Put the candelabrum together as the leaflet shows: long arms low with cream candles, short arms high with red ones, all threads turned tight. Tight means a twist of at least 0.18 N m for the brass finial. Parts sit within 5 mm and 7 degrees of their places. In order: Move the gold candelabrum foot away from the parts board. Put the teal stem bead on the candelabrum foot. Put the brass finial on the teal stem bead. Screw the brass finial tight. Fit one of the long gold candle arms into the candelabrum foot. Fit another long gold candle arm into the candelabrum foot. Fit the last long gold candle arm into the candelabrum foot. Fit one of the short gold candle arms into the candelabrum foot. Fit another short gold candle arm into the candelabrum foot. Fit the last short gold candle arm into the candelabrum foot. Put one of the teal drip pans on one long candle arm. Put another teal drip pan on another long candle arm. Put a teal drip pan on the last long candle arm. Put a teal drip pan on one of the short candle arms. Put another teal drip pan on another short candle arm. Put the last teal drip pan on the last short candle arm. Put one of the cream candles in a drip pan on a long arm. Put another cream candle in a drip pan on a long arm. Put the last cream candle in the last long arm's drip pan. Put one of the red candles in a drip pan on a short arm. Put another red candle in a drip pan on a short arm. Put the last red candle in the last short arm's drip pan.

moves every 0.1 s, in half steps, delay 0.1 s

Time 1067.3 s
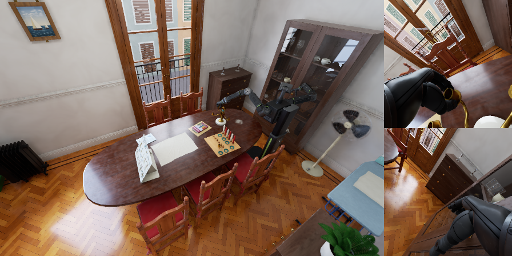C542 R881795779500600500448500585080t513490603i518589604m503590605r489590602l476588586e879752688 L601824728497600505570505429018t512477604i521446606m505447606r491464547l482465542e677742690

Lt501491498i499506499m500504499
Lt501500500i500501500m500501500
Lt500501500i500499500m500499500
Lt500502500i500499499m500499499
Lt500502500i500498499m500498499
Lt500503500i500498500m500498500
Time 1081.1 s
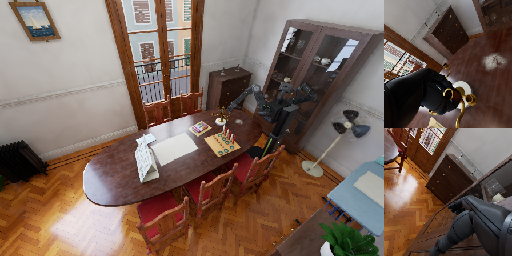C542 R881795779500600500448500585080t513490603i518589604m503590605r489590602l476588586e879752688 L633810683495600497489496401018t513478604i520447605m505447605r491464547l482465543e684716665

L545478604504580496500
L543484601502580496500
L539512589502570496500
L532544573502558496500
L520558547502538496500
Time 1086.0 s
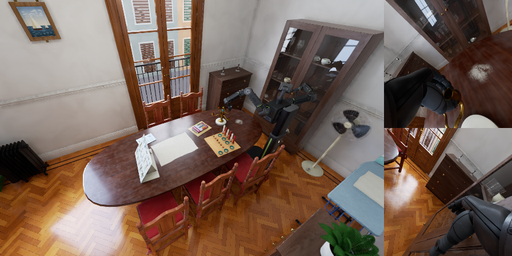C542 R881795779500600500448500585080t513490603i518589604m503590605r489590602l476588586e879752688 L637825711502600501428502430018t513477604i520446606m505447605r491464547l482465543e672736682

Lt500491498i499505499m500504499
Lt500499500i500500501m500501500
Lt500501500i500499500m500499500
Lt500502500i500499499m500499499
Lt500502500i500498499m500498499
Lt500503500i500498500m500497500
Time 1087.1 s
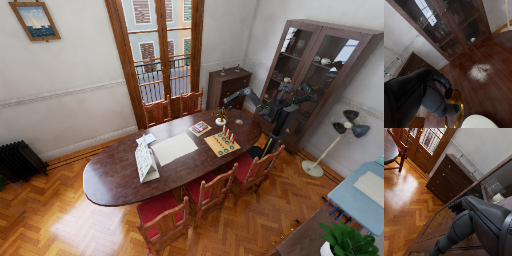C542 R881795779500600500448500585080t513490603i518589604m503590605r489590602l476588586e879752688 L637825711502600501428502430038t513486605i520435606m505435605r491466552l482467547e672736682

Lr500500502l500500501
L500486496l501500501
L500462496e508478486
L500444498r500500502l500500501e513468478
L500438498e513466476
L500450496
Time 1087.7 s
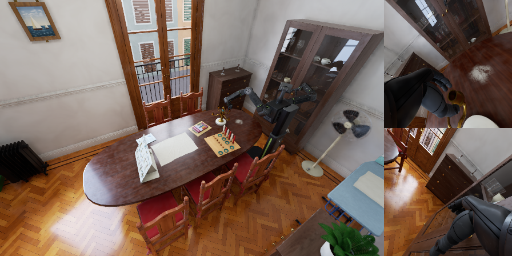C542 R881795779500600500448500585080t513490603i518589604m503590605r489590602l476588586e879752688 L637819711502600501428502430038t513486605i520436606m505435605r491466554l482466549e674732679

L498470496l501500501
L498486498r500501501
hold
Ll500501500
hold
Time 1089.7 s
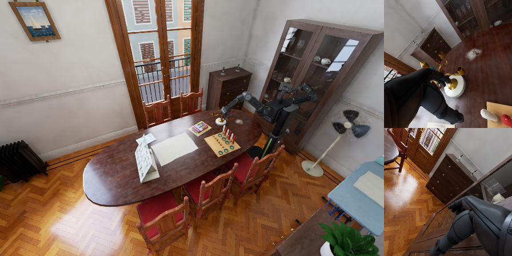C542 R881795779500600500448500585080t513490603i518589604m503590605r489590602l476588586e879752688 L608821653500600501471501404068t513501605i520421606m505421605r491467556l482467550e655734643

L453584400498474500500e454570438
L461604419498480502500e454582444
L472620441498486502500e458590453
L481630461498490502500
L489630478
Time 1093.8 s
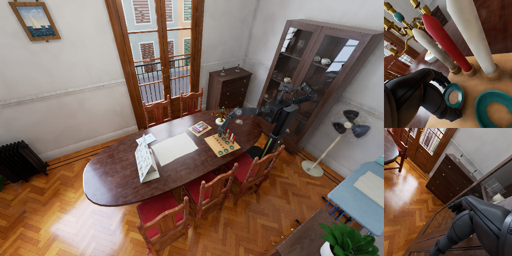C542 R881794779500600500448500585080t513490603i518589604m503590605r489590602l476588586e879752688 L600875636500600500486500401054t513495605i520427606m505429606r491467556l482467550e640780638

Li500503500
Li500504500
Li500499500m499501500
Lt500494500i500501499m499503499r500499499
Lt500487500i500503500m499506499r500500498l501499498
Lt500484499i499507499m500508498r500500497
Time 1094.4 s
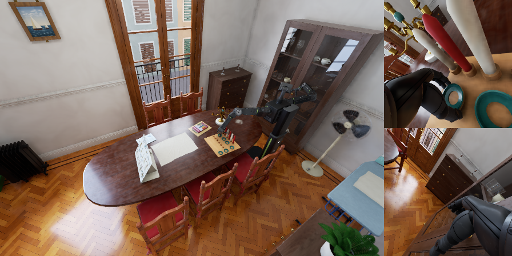C542 R881794779500600500448500585080t513490603i518589604m503590605r489590602l476588586e879752688 L600875636500600500486500401052t513495605i520429605m505430605r491466555l482467549e640780638

Li499507500m500507499l501500498
Lt501485499i499509500m500509499r500500498l500500498
Lr500500498l500500498
Lr500500498l500500498
Lt500485499r500500498l500500498
hold
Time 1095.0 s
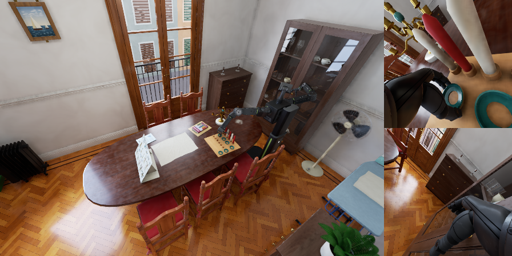C542 R881794779500600500448500585080t513490603i518589604m503590605r489590602l476588586e879752688 L600875636500600500486500401051t513494605i520430606m505431605r492467551l482467545e640780638

L500492498r500500498l500499498
L500476498
L498454506500498500500
L495432518500494500500i500507499r500499499l500499499
L489420542500484500500
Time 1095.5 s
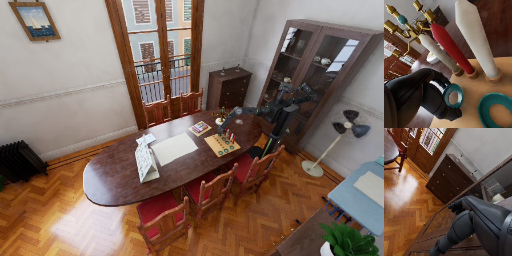C542 R881794779500600500448500585080t513490603i518589604m503590605r489590602l476588586e879752688 L600868637500600500487500401051t513494605i520430606m505431605r492466549l482466543e640774640

L480416571500472500500
L473416597500462498500e520422563
L468418613498456498500r500499499e526426571
L466420617498454498500e532432573
L466422617498454498500e536440575
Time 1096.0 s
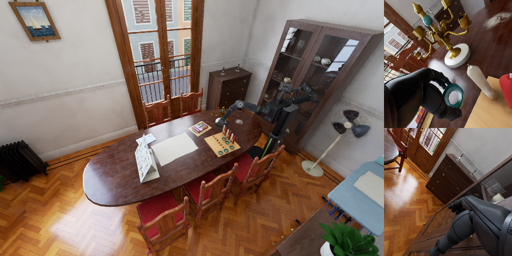C542 R881795779500600500448500585080t513490603i518589604m503590605r489590602l476588586e879752688 L594851656501600499513499401051t513494605i520430605m505431605r492465548l482465543e645758653

L466422617500454498500e540448575
L466422619500454498500e544456575
L466424619500454498500e547472586
L466422619502454498500e551486592
L466424619502454498500e551496588
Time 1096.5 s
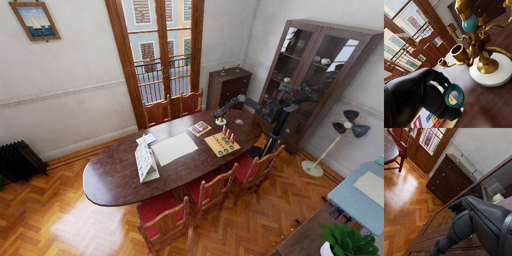C542 R881795779500600500448500585080t513490603i518589604m503590605r489590602l476588586e879752688 L587835682503600499546497411051t513494605i520430605m505431605r492465547l482465543e654750670

L468424619502454498500e549500578
L468442613500456500500i499507500r500499499e540512565
L471478605500458500500
L477514581500468500500
L484538548502480500500
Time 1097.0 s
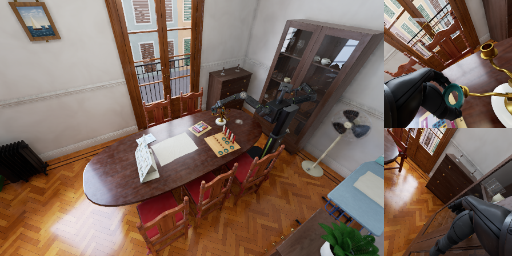C542 R881795779500600500448500585080t513490603i518589604m503590605r489590602l476588586e879752688 L581826705505600500570496429051t513494605i520430606m505431605r492464547l482465543e662755684

L493540520
hold
hold
L500502496
hold
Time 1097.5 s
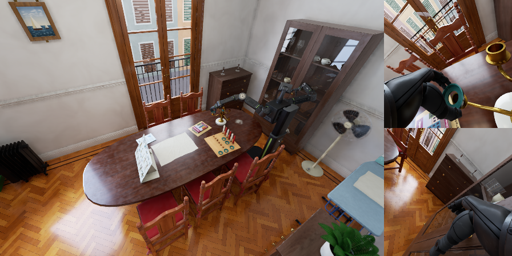C542 R881795779500600500448500585080t513490603i518589604m503590605r489590602l476588586e879752688 L580831708505600501573497432051t513494605i520430606m505431605r492464547l482465543e661759686

hold
hold
hold
L500498496
L500498494
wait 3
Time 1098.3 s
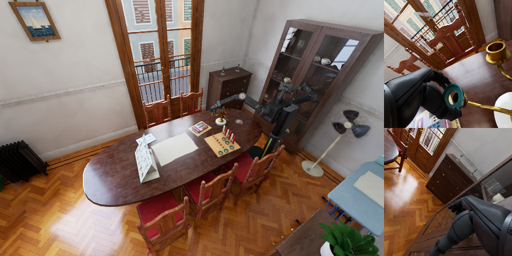C542 R881795779500600500448500585080t513490603i518589604m503590605r489590602l476588586e879752688 L580831707505600501573497432051t513494605i520430606m505431605r492464547l482465543e661759686

L498508500
L498514502498500498500
L498514502
hold
L500506498e502512506
L500506498e502514508
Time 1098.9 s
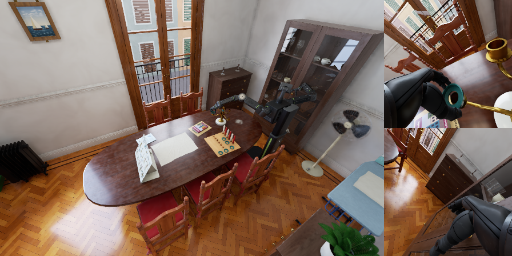C542 R881795779500600500448500585080t513490603i518589604m503590605r489590602l476588586e879752688 L580833708506600500573496432051t513494605i520430606m505431605r492464547l482465543e661761686

L500510498e502514506
L500510498e500512504
L500508496
hold
hold
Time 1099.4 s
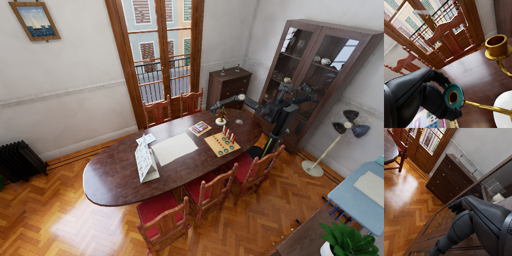C542 R881795779500600500448500585080t513490603i518589604m503590605r489590602l476588586e879752688 L580835708506600500573496432051t513494605i520430606m505431605r492464547l482465543e661763687

L500500498
hold
hold
L502512498
L502522498t501485499i498508499m501509498
L502526498
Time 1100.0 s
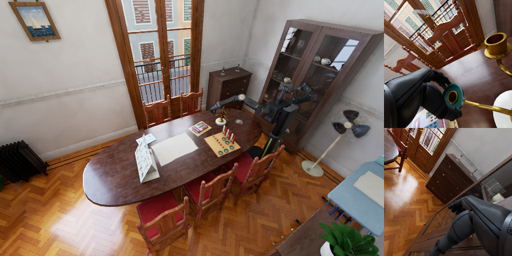C542 R881795779500600500448500585080t513490603i518589604m503590605r489590602l476588586e879752688 L580837708505600500573496432051t513494605i520430606m505431605r492464547l482465543e661764687

L500522498
L500514498
hold
L502502498
hold
hold
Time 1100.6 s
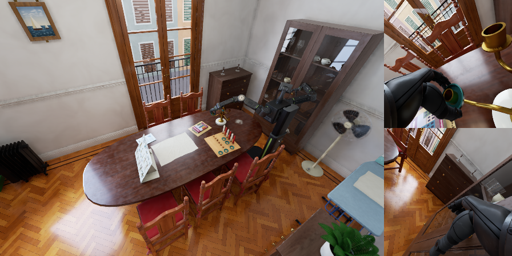C542 R881795779500600500448500585080t513490603i518589604m503590605r489590602l476588586e879752688 L580840708505600500573496432051t513494605i519431605m506431605r492464547l482465543e660766687

hold
Lt500492500i500504500m500504500
Lt501500500i500500501m500501500
Lt500501500i500499500m500499500
Lt500501500i500498500m500498500
Lt500502500m500498500
Lt500502500i500497500m500497500
Lt500505500i500493500m500493500r500501503l500501503
Lt500503500
Lr500502506l501502505
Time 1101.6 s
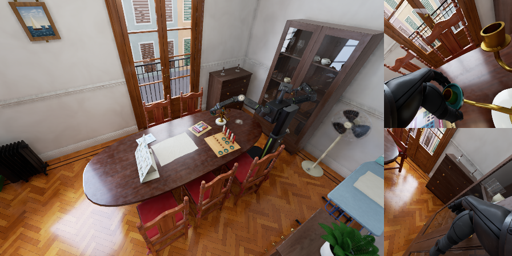C542 R881795779500600500448500585080t513490603i518589604m503590605r489590602l476588586e879752688 L580840708506600500573496432063t513500605i520424606m506424605r492465548l482466544e660766687

Lr500500504l500500503
L498486498r500500502l500500502
L498462498r500500502l500500501
L500444498r500501502l501501502
L502438496r500501502
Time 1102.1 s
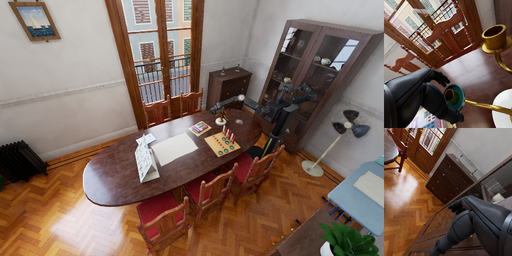C542 R881795779500600500448500585080t513490603i518589604m503590605r489590602l476588586e879752688 L580836708506600500573496432066t513501605i520422606m506422605r492466553l482467548e661763687

L500448496
Lr500500501
L498486498
L500496498
Le498494496
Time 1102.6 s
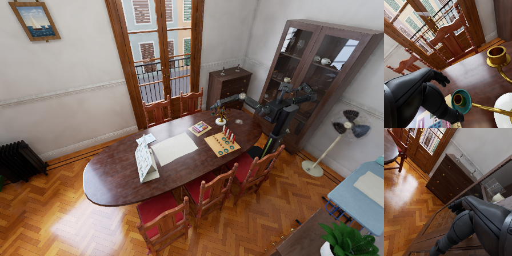C542 R881795779500600500448500585080t513490603i518589604m503590605r489590602l476588586e879752688 L580829708505600500573496432066t513501605i520422606m506422605r492466555l482467550e662760688

hold
hold
hold
L507500476500506502500i500499500m500498500
L516502454500514502500
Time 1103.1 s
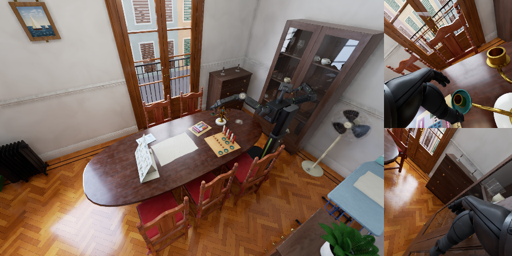C542 R881795779500600500448500585080t513490603i518589604m503590605r489590602l476588586e879752688 L580829708505600500573496432066t513501605i520421606m506422605r492466555l482467550e662759687

L527504421500524504500
L537506395498532504500e489454464
L544506377498536504500e484450451
L548506370498540504500e480456445
L548508366498542504500e476464439
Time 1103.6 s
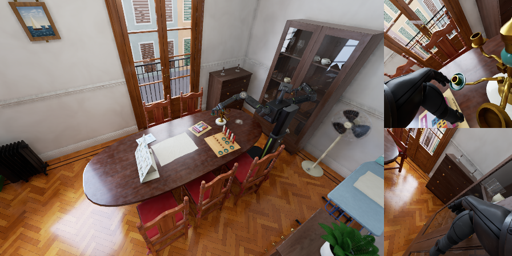C542 R881795779500600500448500585080t513490603i518589604m503590605r489590602l476588586e879752688 L586830689502600498559497419067t513501605i520421606m506420605r492466555l482467550e660749679

L549508364498542504500e474472437
L549508364498542504500e472478433
L551508364498542504500e472484431
L551508364500542506500e471480415
L551508362500542506500e474472389
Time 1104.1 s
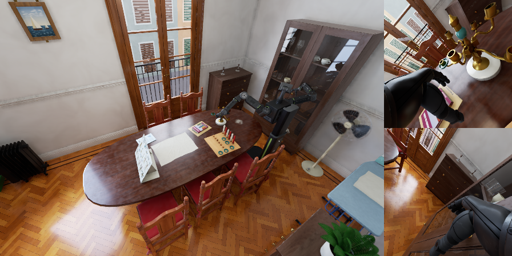C542 R881795779500600500448500585080t513490603i518589604m503590605r489590602l476588586e879752688 L596831661496600497532498405067t513501605i520421606m506420605r492466555l482467550e655744665

L551512362500542504500e476472373
L551518364500540504500e480480363
L548534370500540504500e485496361
L546552377500538504500e484516363
L540580393500534502500e482542375
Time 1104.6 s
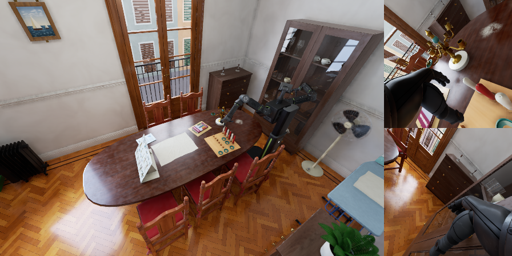C542 R881795779500600500448500585080t513490603i518589604m503590605r489590602l476588586e879752688 L606835633491600500503500400067t513501605i520421606m506420605r492466555l482467550e650741637

L531602413500526502500e477566399
L520616441500518502500e475582423
L513614462500510502500e478582441
L507596482
L504570492
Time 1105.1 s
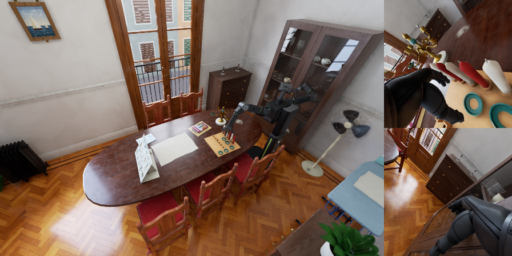C542 R881794778500600500448500585080t513490603i518589604m503590605r489590602l476588586e879752688 L611857619490599502487501401067t513501605i520421606m506420605r492466555l482467550e645756620

L502540498
hold
hold
hold
hold
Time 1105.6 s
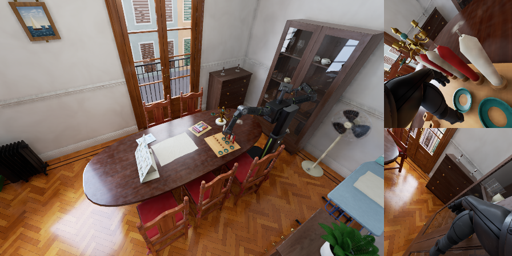C542 R881794779500600500448500585080t513490603i518589604m503590605r489590602l476588586e879752688 L612864618489599502487500401067t513501605i520421606m506420605r492466555l482467550e645760618

hold
hold
L500500502500502500500
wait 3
L500514500
L500530500
